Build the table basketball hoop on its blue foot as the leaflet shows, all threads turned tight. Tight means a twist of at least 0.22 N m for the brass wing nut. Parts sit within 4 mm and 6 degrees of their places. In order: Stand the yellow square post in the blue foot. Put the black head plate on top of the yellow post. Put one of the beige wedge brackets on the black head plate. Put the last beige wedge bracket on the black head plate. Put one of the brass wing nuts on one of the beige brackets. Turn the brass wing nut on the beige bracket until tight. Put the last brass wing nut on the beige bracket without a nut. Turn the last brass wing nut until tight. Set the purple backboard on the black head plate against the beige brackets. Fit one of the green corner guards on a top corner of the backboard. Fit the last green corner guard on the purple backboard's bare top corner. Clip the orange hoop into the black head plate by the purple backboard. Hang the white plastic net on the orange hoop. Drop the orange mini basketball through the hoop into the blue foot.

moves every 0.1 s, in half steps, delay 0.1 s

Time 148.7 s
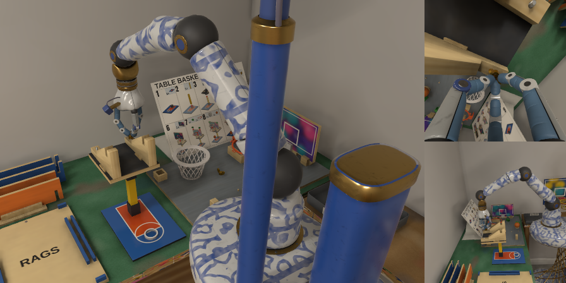C532 R439657515500600499470500596002t500491645i512507647m497502644e490566459

R504500491503614499500
R503500490502614501500
R503500490502614501500
R500500491500612500500
R495500491501612498500
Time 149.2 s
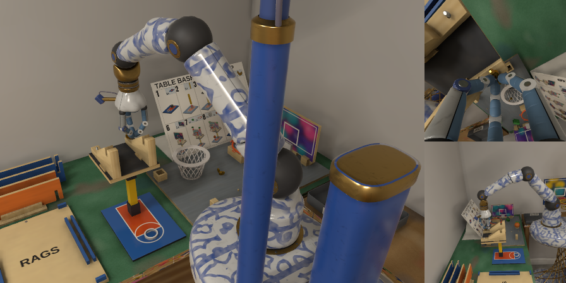C532 R440657513500600500569501573002t500491645i512507647m497502644e487565453

R495500491503614499500
R493500492503614499500
R492500494503610499500
R493500496501588498500
R495500497500564500500t500506497i489493493m507496495
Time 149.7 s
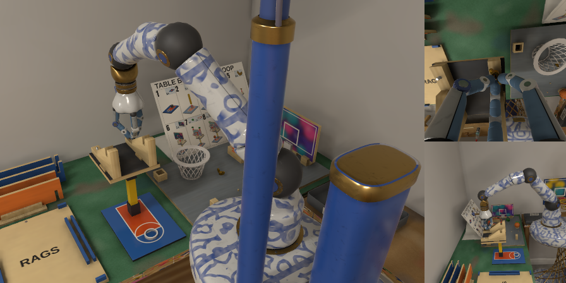C532 R438657511500600500598500479002t500491645i511507647m497502644e481568447

R498500499500534500500t500502499i496498498m502499499
R498500499500512500500t500499500i500501500m499500500
Rt500499500i501501500m499501500
Rt500499500m499501500
hold
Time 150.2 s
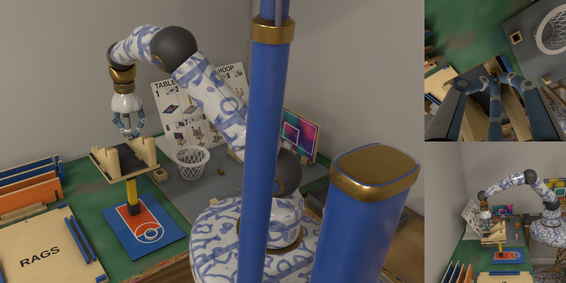C532 R438657510500600500591500458006t500490645i514508647m495504644e480568447

R502498501t500498500i501501500m498501500
R502488501t500494501i505503500m491505501
R500478500500494500500t500492501i505503499m490505501
R499478502500464500500t500494501i502501500m491505502
R500484504500430500500
R499490506500408500500i499499500
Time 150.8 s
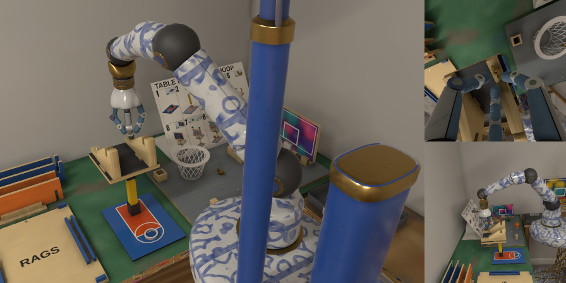C532 R438653511500600500599500484022t500482646i517510647m485509646e483566448

R499496506500398500500
R499500506498394499500
R499500506498396499500
R500500504497396501500
R498500504499396502500
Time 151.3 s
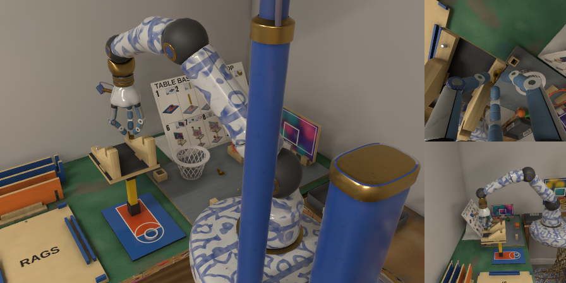C532 R438652512500600500570500572022t500481646i517510647m484509646e487565453

R499500506500396500500
R499500506498396499500
R499500506498396499500
R499500506497396501500e509502513
R498500504497396501500
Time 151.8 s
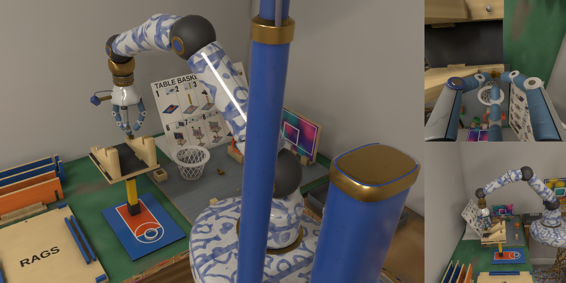C532 R437652514500600500480500598022t500481646i517510647m484509646e490565458

R498500504500396500500
R499500506500394500500
R499500506498398499500
R500500504498412499500
R501500503499434502500
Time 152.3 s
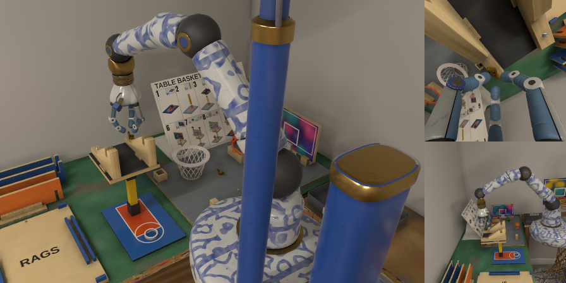C532 R437653515501600500409501542022t500481646i517510647m484509646e493566463

R501498503499462502500
hold
R500500500
hold
R501502498500504500500
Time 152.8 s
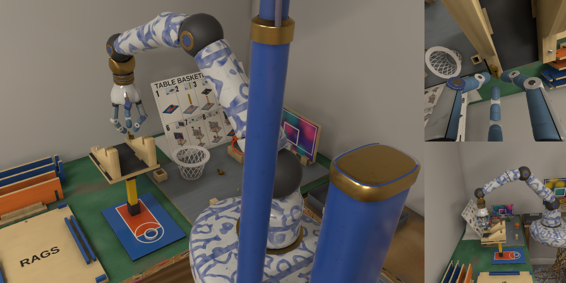C532 R437653516500600500404500527022t500481646i517510647m484509646e494566464

R504510497501516498500
R505516494501530498500
R504518496500544500500
R505516498502556501500
R507510499502574501500
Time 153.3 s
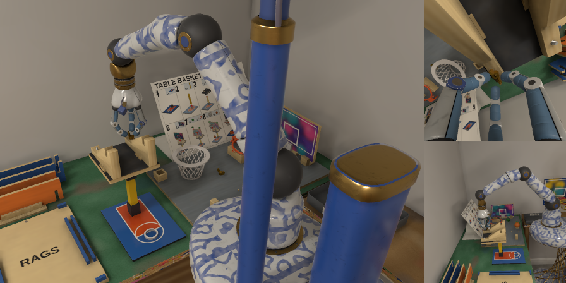C532 R438657515500600500417500556022t500481646i517510647m484509646e493566462

R508502497500592500500
R507498495500602500500
R505500494500604500500
R505500494503602499500
R505500494503604499500i498500499
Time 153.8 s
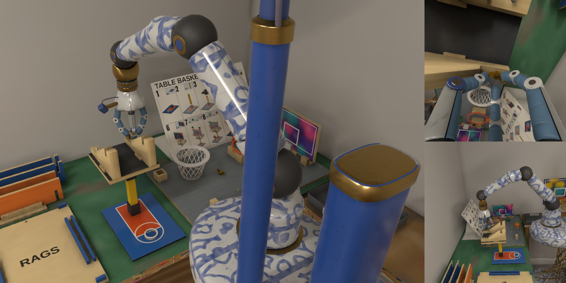C532 R440657514500600500493500600022t500482646i518510647m484509646e490565457

R504498493500604500500t500499500
R502498492500598500500t500499501i497500499
R501500494500580500500
R500498496502556501500i496500499
R501490498500520500500
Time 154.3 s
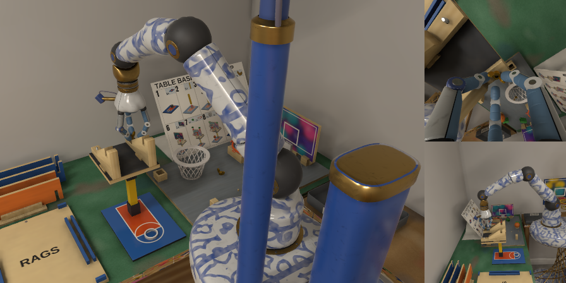C532 R440657512500600499566501575023t500481647i518510647m484509646e487565453

R502482501500488500500
R502480505500458500500
R499482506500432500500
R498490508500408500500i500499500
R498496508498390499500t500500499i501500500
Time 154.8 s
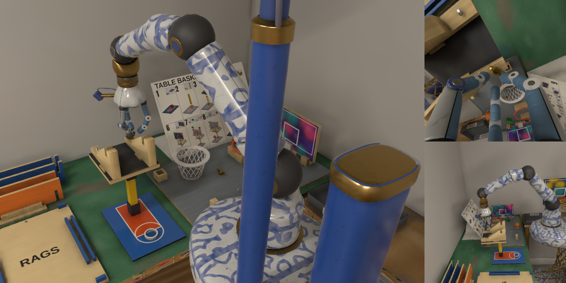C532 R440653513500600500526500597021t500481647i515510646m484509646e490564455

R496498507498384499500
R494500508500382500500i501500500
R493500505500382500500i501500501
R491500505498380499500
R490500502497380501500
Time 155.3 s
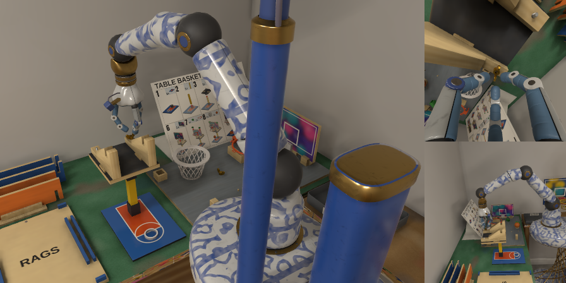C532 R438652515501600500426500567022t500481646i516510647m484509646e493565461

R489500499497382501500e506504514
R493500496498382499500
R492500494500380500500
R494500495500380500500
R495498493500382500500
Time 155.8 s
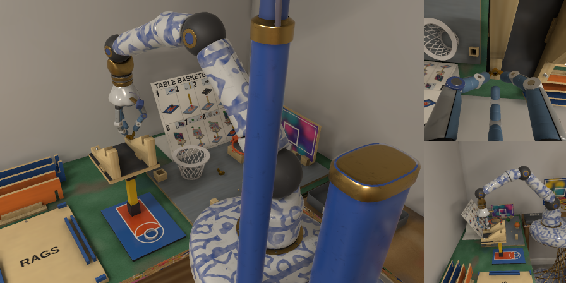C532 R436653514500600501407501463022t500481646i516510647m484509646e496565465

R495500491498382499500
R498500490498386499500
R499500493497416501500
R500498496499448502500
R501500498500476500500
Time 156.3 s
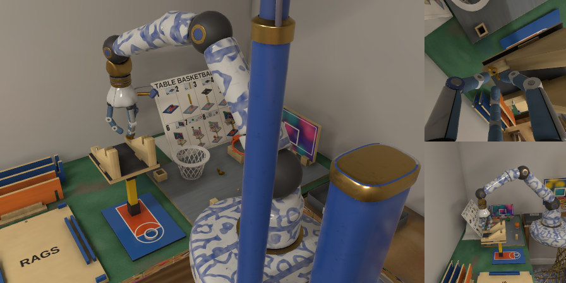C532 R435653512500600500467500406022t500481646i516510647m484509646e500566468

hold
R500500500500500500500
hold
R502500501
R501508503500504500500
R501516507500510500500
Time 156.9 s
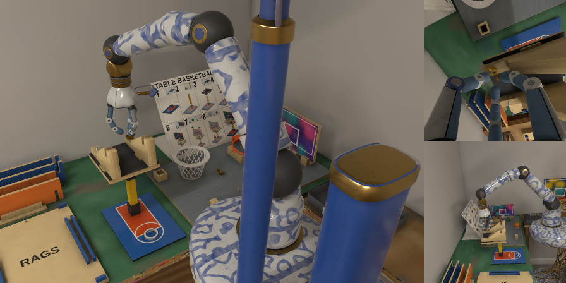C532 R436653512500600500469500405022t500481646i516510647m484509646e500566469

R501520507500524500500
R500516504500542500500
R500508504500570500500
R501502507500594500500
R503500508500606500500
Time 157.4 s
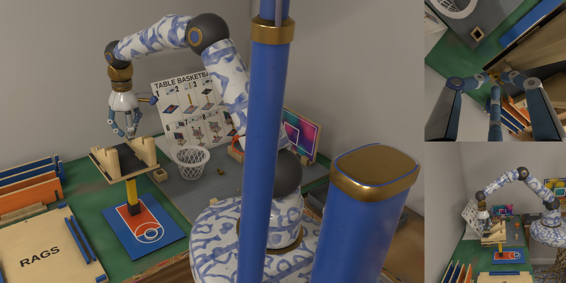C532 R436657514500600500426500432022t500481646i517509647m484509646e497567468

R505500507500608500500
R506500505503608499500i499500499
R507500504503608499500t500501501
R508500502500608500500i498500499
R510500503500608500500
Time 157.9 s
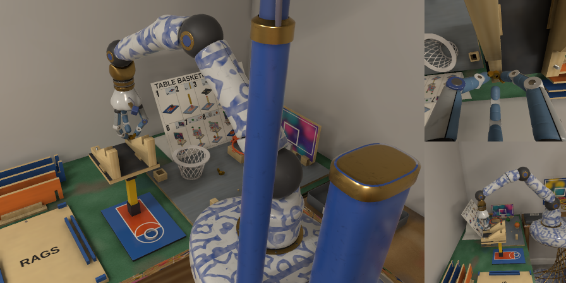C532 R437657515500600500403500526023t500481647i518510647m484509646e494567464

R510500503502608501500
R507500499502608501500i497500499
R508498497500608500500
R509498495501606498500t500499499i496500499
R507498495503608499500
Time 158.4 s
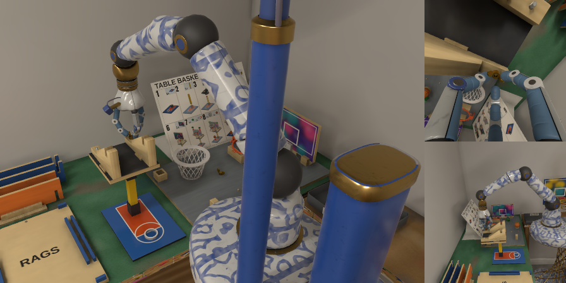C532 R440657515500600500470500595022t500481647i518509647m484509646e491566459

R504498493502608501500
R504500493500608500500i496501499e482500473
R502500492500602500500
R502500492500584500500t500501500
R501498494500558500500
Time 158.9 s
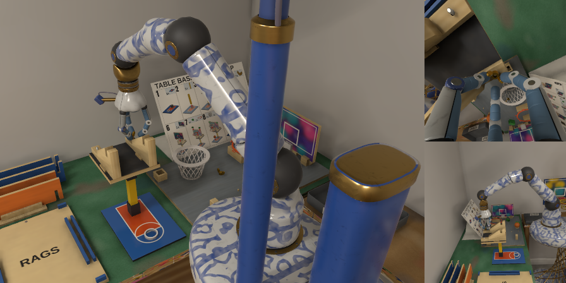C532 R440657513500600500559501581022t500481646i516510646m484509646e487565453

R501490498501522498500
R499482502501488498500
R500480504500458500500
R502482505499434502500i499499499
R499488506499408502500i502499500
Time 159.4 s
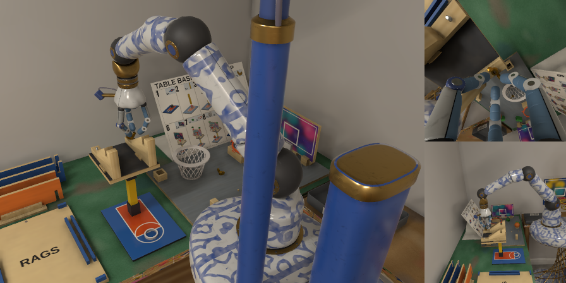C532 R440653513500600500544500590021t500481646i514510646m484509646e488564453

R497496510500390500500
R496500509498382499500i502500501
R494500508498380499500
R493500505498382499500
R492500503500382500500
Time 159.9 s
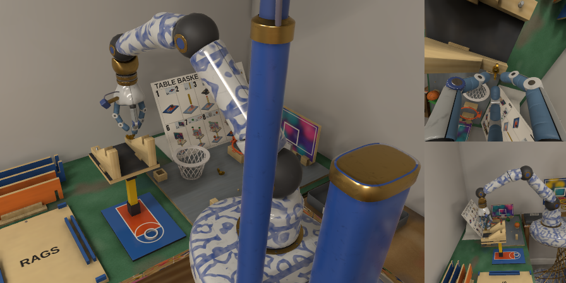C532 R439652515500600500442500582022t500481646i516510647m484509646e492565460

R490500502499380502500
R489500499497382501500
R490500497498382499500
R491500496500380500500
R495500493500382500500
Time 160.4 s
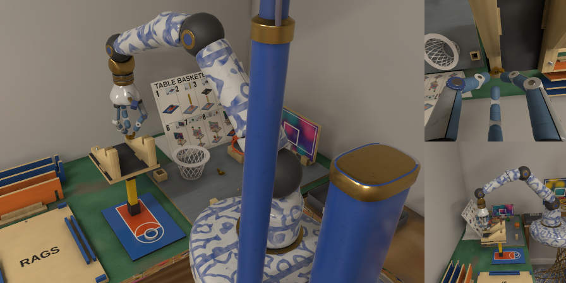C532 R436653515500600500401500484022t500481646i516510647m484509646e495566465

R495500491498382499500
R495498491498382499500
R497498492497386501500
R501500494499414502500e509500504
R502500496500448500500
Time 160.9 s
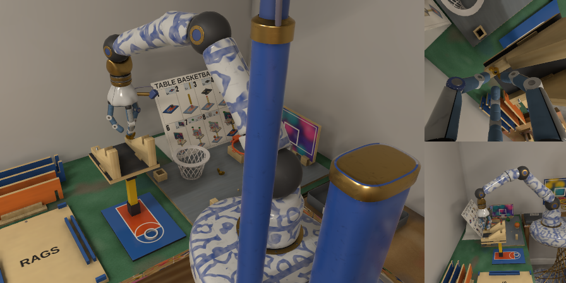C532 R436653513500600500461500408022t500481646i516510647m484509646e499566468

R500500496500476500500
hold
R502500501500500500500
hold
R500500500
R500508500500506500500
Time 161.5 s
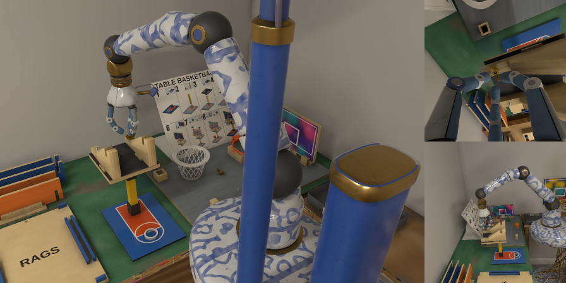C532 R436653513500600500471500404022t500481646i516510647m484509646e499566468

R499518502500516500500
R499520502500532500500
R500516504500550500500
R502510505500576500500
R501504507501596498500
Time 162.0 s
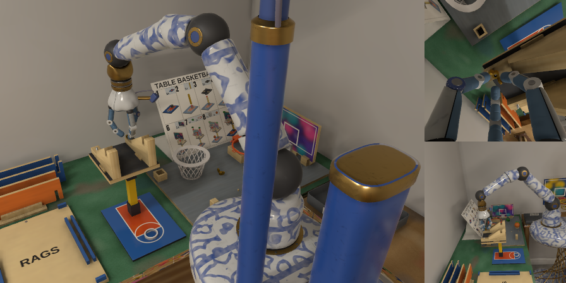C532 R436657513500600500444500417022t500481646i516510647m484509646e497567468

R503500508501604498500
R505500507502606501500
R506498505502606501500
R507498504500606500500
R507500504500606500500
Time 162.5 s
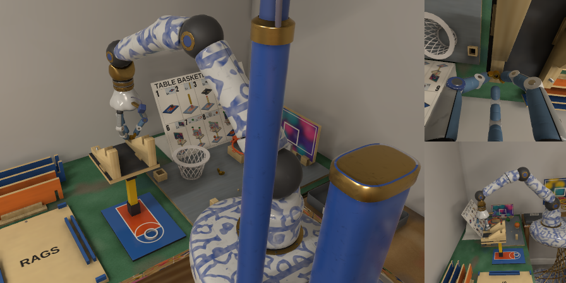C532 R437657515500600500400500500023t500481646i518510647m484509646e493567464

R510500503502606501500i498500499
R509500500503606499500i497500499
R510500498501606498500
R508500497500606500500i496500499
R507498495502606501500
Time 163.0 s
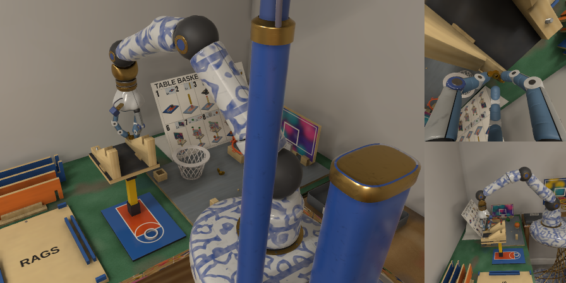C532 R439657515500600500445500583023t500481646i518509647m484509646e491566459

R505498494502606501500t500499501
R505498494500606500500
R504500493500606500500i496500499
R502500492501602498500
R501500494503582499500t500501500
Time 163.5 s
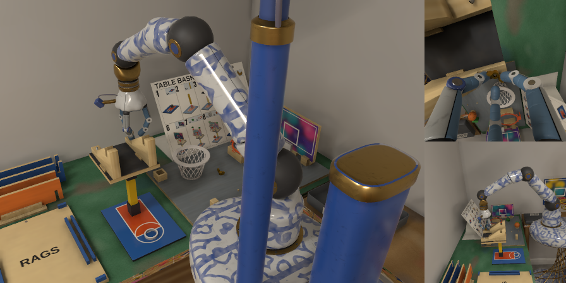C532 R440657514499600500539500592022t500480647i516509647m484509646e487566454

R500498496502556501500t500501499i497501499
R501490498500522500500
R502482501500488500500
R500480504500456500500i498500499e506494501
R500482504500432500500i499499499
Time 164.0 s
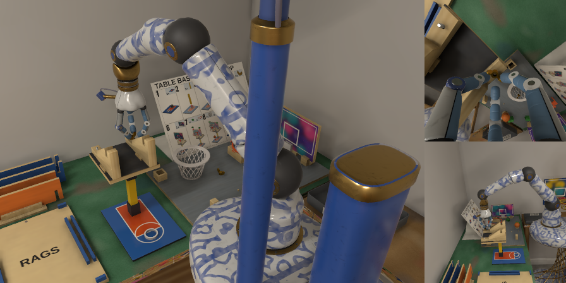C532 R440655513499600500561500580021t500481646i514510646m484509646e488565452

R499490506498408499500i502499500
R498496508498392499500
R496500509498384499500i502500501
R494500508498382499500
R493500505497382501500
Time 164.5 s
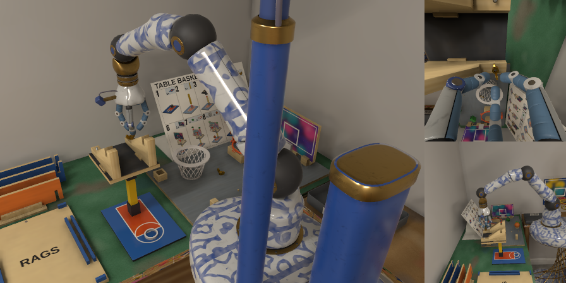C532 R439653515500600500472500596021t500481646i516509646m484509646e491565458

R491500505499380502500
R492500503500380500500
R491500500500380500500
R490498497498382499500
R491498496498382499500
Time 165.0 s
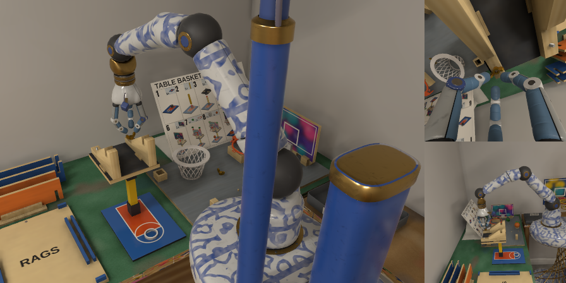C532 R437653516500600500402500517022t500481646i516510647m484509646e494566464

R495500493497382501500
R495500493499382502500
R497500492500382500500
R498500490500386500500e510500507
R499500493498414499500e507498504
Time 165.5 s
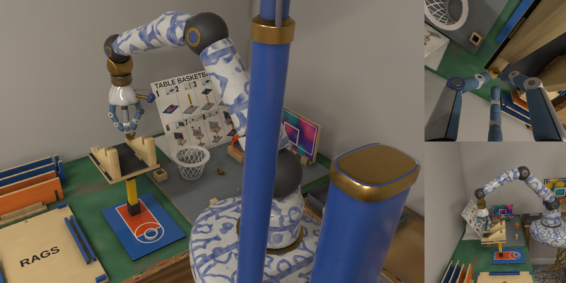C532 R436653514500600500440500420022t500481646i516510647m484509646e498566467

R500498496500448500500
R501500498500476500500
hold
hold
hold
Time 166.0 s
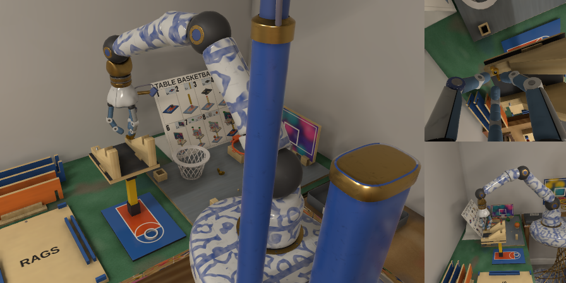C532 R436653513501600500471500404022t500481646i516510647m484509646e498566468

R500508500500508500500
R499518502499518502500
R499520502499534502500
R500516504500550500500
R502508505503574499500
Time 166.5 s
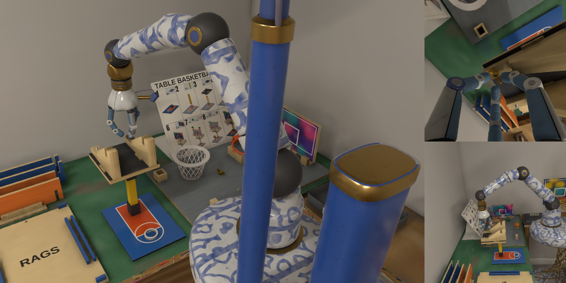C532 R435657513500600500448500414022t500481646i516510647m484509646e497567468

R503502508502596501500
R504500506502604501500
R505500507500606500500
R506500505500606500500
R507500504500606500500
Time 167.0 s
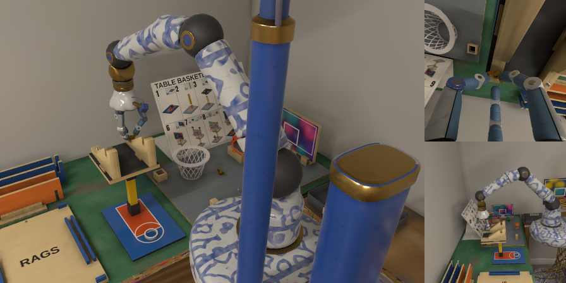C532 R437657515500600500400500491022t500481646i518510647m484509646e494567464

R508500502500606500500
R508500502501606498500i498500499
R509500500503606499500t500499501
R507500499502606501500
R508498497502604501500i497500499
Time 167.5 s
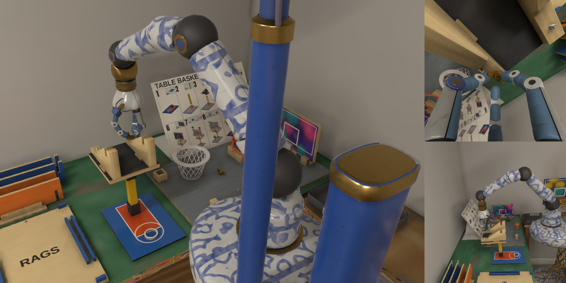C532 R439657515500600500438500578023t500481647i518509647m484509646e491566460

R509500495500604500500
R505500494500606500500
R504498493500606500500
R504498493501606498500i497500499
R504500493503602499500e482504473
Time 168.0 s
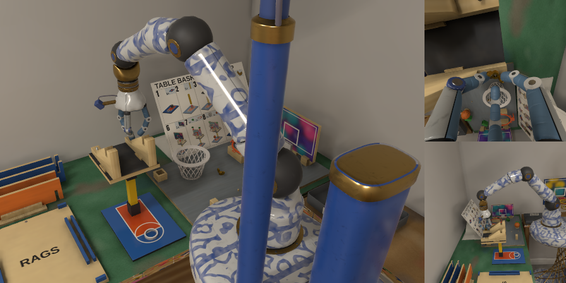C532 R440657514500600500530500595023t500480647i517510647m484509646e487566455

R501500494502582501500t500501499i497500499e483504476
R500498496500556500500
R501490498500522500500i497500499
R502482501500490500500
R501480503500458500500
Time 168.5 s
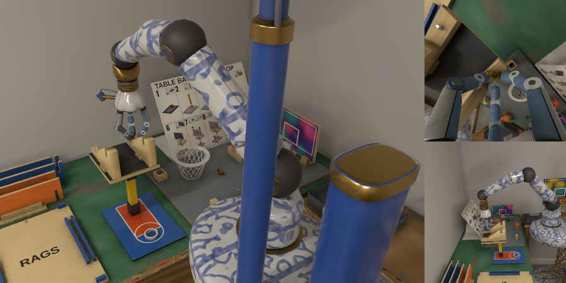C532 R440655513500600500564500577022t500481646i516510646m484509646e486566451

R499482506500432500500i497499500
R498488508500408500500i501499500
R498496508498390499500i502500501
R496500509498382499500
R494500508498382499500
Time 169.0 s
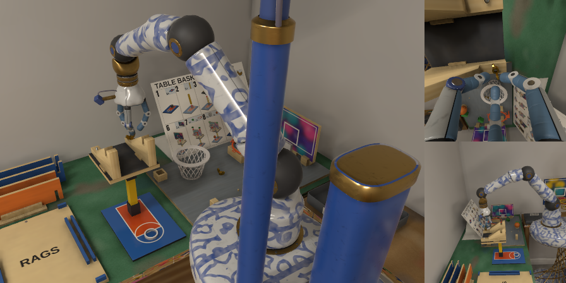C532 R440653515500600500482500598021t500481646i516509646m484509646e490565456

R493500505499382502500
R492500503499380502500
R490500502498380499500
R489500499498382499500
R490500497497382501500
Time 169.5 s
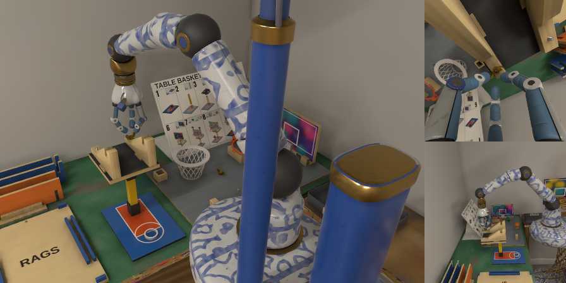C532 R437653515500600500404500528021t500481646i516510647m484509646e493566462

R494498495499382502500
R495500493500382500500
R493500492500380500500
R495500491498382499500
R500500491498388499500
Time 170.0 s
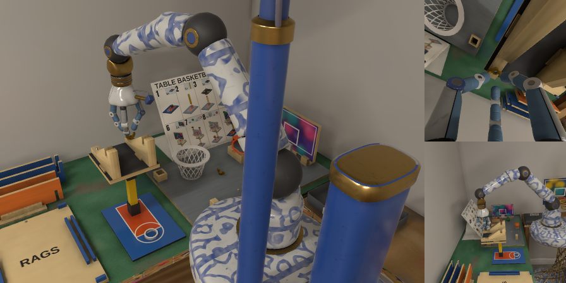C532 R435653514500600500432500427021t500481646i516510647m484509646e497566466

R501500494500416500500e509498504
R500498496499446502500
R499498497500476500500
R500500500500492500500
hold
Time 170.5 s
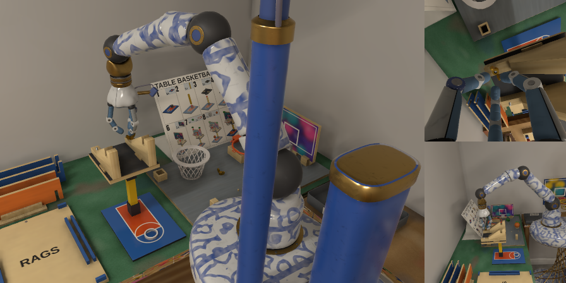C532 R435653513500600500471500404021t500481646i516510647m484509646e498566467

hold
R501510498500506500500
R501520498500512500500
R501520503500528500500
R500516504500550500500
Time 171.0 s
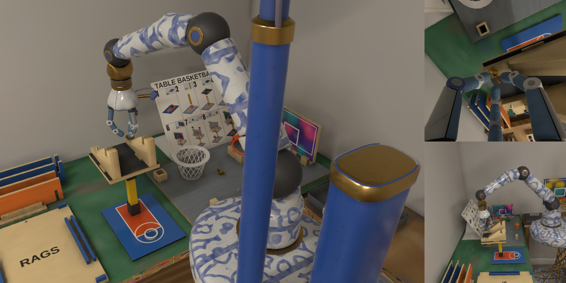C532 R436656513500600500461500408021t500481646i516510647m484509646e497567468

R501510507500576500500
R501502507500596500500
R504500506500604500500
R505500507501606498500
R508500506503608499500
